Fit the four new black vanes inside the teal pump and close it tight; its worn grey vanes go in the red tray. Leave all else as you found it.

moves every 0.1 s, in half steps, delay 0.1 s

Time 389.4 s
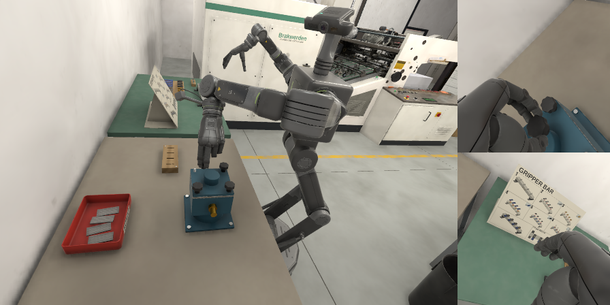C533 R521573580500600500400500501096t515488623i521606624m504606625r487607622l472604602e599564621 L498604391501600500485500599024t515472624i523433626m506433625r490457556l478458551e552543365

L477536534501466502500e454496552
L491530511503486501500
L501520497503496501500
hold
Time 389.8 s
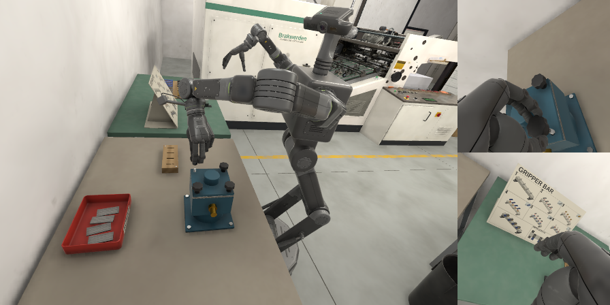C533 R521573580500600500400500501096t515488623i521606624m504606625r487607622l472604602e599564621 L491611400501600500457500590024t515472624i523433626m506433625r490457556l478458551e540542378

hold
hold
hold
hold
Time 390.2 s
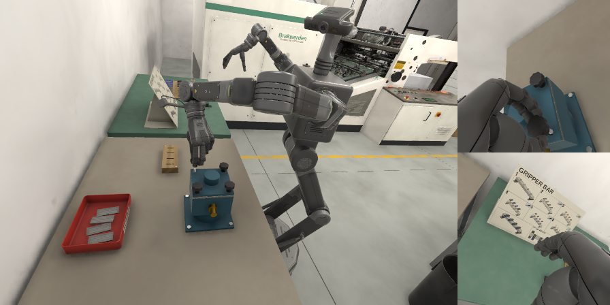C533 R521573580500600500400500501096t515488623i521606624m504606625r487607622l472604602e599564621 L492612399500600500457500590024t515472624i523433626m506433625r490457556l478458551e540542378

hold
L505500494t501478493i499512496m500511496
hold
L503498497
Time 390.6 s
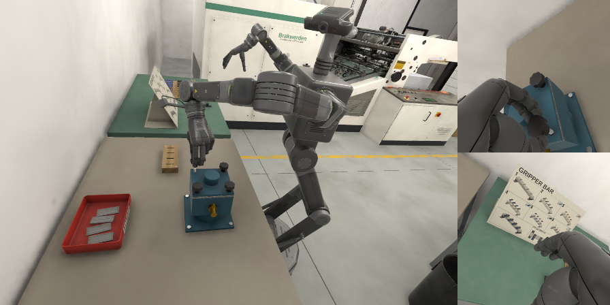C533 R521573580500600500400500501096t515488623i521606624m504606625r487607622l472604602e599564621 L492612399500600500457500590023t515472624i524434625m506433625r490457556l478458551e540542377

hold
hold
L502506499
L502512499497500499500
L501514497
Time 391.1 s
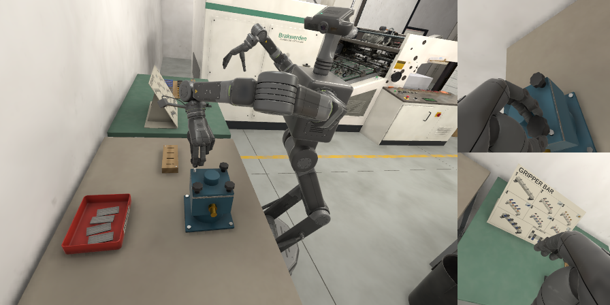C533 R521573580500600500400500501096t515488623i521606624m504606625r487607622l472604602e599564621 L492613399500600501457500590023t515472624i524434625m506433625r490457556l478458551e540543377

L501510497
L501510497
L502510499
L501510497
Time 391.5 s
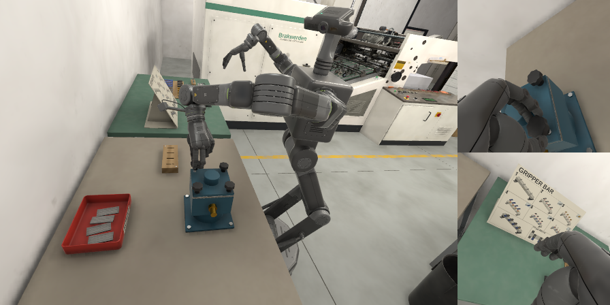C533 R521573580500600500400500501096t515488623i521606624m504606625r487607622l472604602e599564621 L492616399501600499457501590023t515472624i524434625m506433625r490457556l478458551e539544377

L503510497
hold
hold
hold
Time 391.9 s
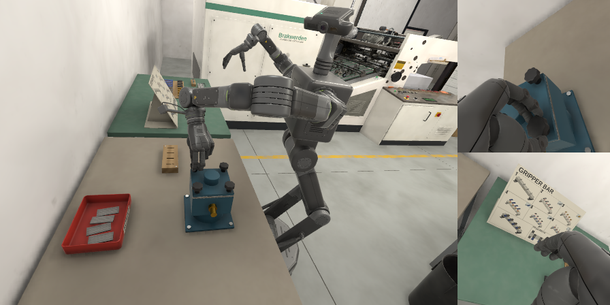C533 R521573580500600500400500501096t515488623i521606624m504606625r487607622l472604602e599564621 L492617399500600499457501590023t515472625i524434625m506433625r490457556l478458551e539545377

L503502497502550499500
L503502497502598499500e540486460
L503502497500618500500
L503502497500620500500e570514430
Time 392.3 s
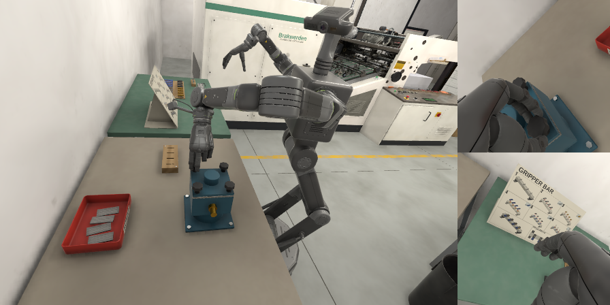C533 R521573580500600500400500501096t515488623i521606624m504606625r487607622l472604602e599564621 L492617399500600500501500600023t515472625i524434625m506434625r490457556l478458551e543543373

L503502497500622500500e587542416
L501502497500620500500
L501502497501616502500
L501502497501612502500
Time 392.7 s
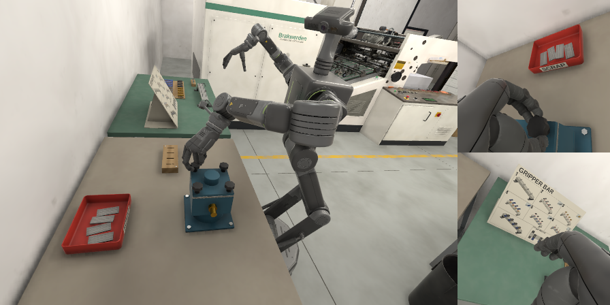C533 R521573580500600500400500501096t515488623i521606624m504606625r487607622l472604602e599564621 L492618399501600500578500562023t515472625i524434625m506434625r490457556l478458551e560549358

L501502497501602502500
L501502497500592500500
L499502498500586500500
L499502498501580502500
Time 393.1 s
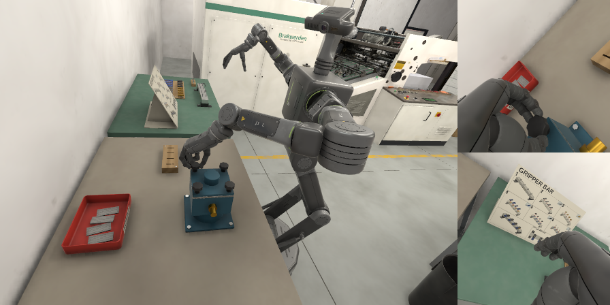C533 R521573580500600500400500501096t515488623i521606624m504606625r487607622l472604602e599564621 L493618399500600499600500494023t515472625i524434625m506434625r490457556l478458551e577557349

L499502498503576501500
L499502498502574499500
L499502498500574500500
L500502500500576500500
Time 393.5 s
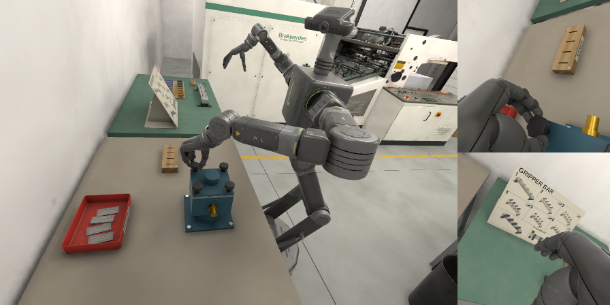C533 R521573580500600500400500501096t515488623i521606624m504606625r487607622l472604602e599564621 L493618399500600500581500442023t515472625i524434625m506434625r490457556l478458551e580559348

L500502500500578500500
L499502498500586500500e447494519
L499502498500598500500
L500502500502608499500t502478493e413490542
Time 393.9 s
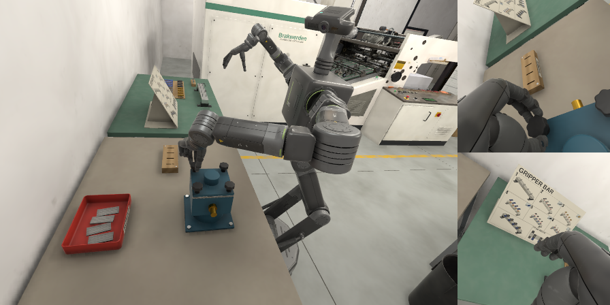C533 R521572580500600500400500501096t515488623i521606624m504606625r487607622l472604602e599564621 L492618399500600499534500406023t515472625i524434625m506433625r490457556l478458551e572559351

L500502500502618499500
L500502500500622500500
L500502500499622498500e409498571
L503502501499620498500
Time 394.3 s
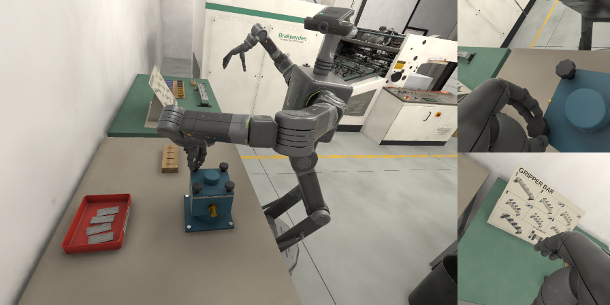C533 R521573580500600500400500501096t515488623i521606624m504606625r487607622l472604602e599564621 L492618399499600501450500413023t515472625i524434625m506434625r490457556l478458551e552558361

L503502501499622498500e433494567
L502502499499604498500t501486496i498507498m500506498
L502500499499564498500t500497500i500501500m500501500
L504500499500526500500t499500500i500499500m500499500
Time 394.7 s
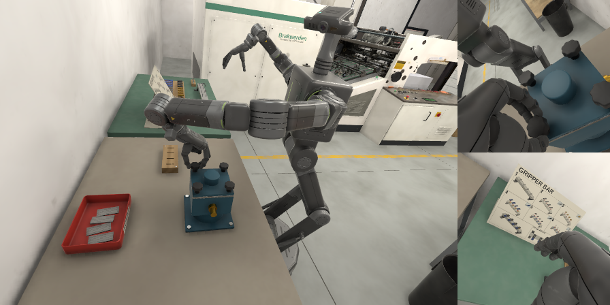C533 R521573580500600500400500501096t515488623i521606624m504606625r487607622l472604602e599564621 L492618399500600501403501474024t516473625i524434625m506434625r490457556l478458551e539557374

L504502499498502501500t499501500i500499500m500498500
L501502497498474501500t499501499i500498500m500497500
L502500499500430500500t499501499i500497500m500497500e525504471
L502498499500396500500t500505499i500495500m500495500r500501502l500501502
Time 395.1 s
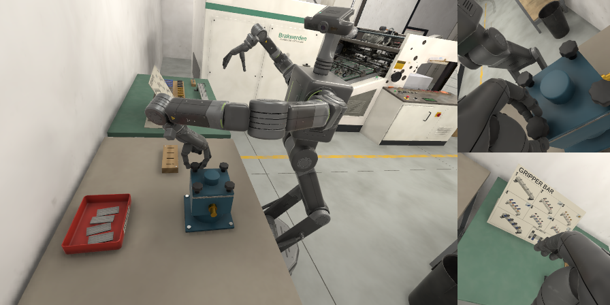C533 R521573580500600500400500501096t515488623i521606624m504606625r487607622l472604602e599564621 L492618399500600500406500465029t515476625i524432625m506431625r490457556l478458551e538557374

L503498497500382500500t500505500m500497500r500501504l500501503e564502438
L503498497503380501500t500503500i500498500r500503505l501502505
L502496499503380501500r500501506l501501503e594502431
L502496499501382502500t500499500l501502503
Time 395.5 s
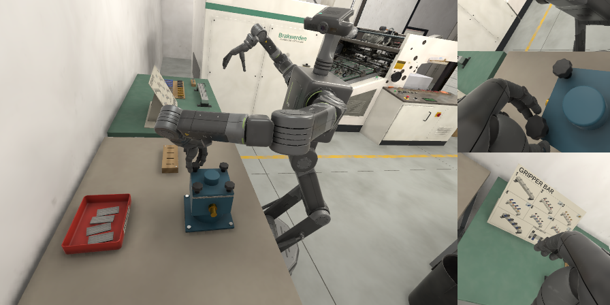C533 R521573580500600500400500501096t515488623i521606624m504606625r487607622l472604602e599564621 L492618399500600500466500406037t515480624i524428625m506428625r490460561l478460555e551558362

L502496499501386502500r500499503l501501503e597496449
L500498500501392502500r500500502
L501496502501404502500r500500502l500500502
L501494502503416501500
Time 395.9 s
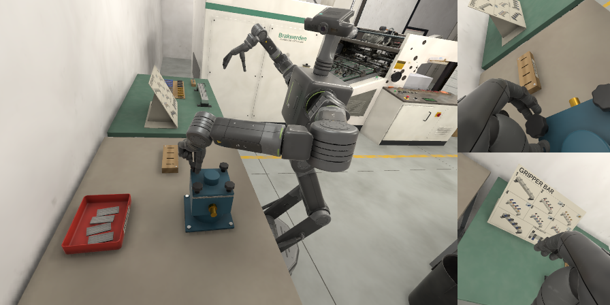C533 R521573579500600500400500501096t515488623i521606624m504606625r487607622l472604602e599565621 L492618398500600499546499411037t515479624i524428625m506428625r490459565l479461559e570558351

L501498502503422501500
L499500503501424502500
L499498503500426500500
L500498500500426500500e505508496
